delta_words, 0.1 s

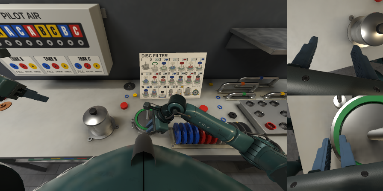R 25 489 239, -46 89 0, -1 0 100, 16. L -398 290 270, 17 91 38, 91 0 -42, 61. Base. Head 0 47. Camera 560, 0 73 68, 100 0 0

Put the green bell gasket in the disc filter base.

R down 1 away 2 tipaway 0 open 1 L away 1 B500500500
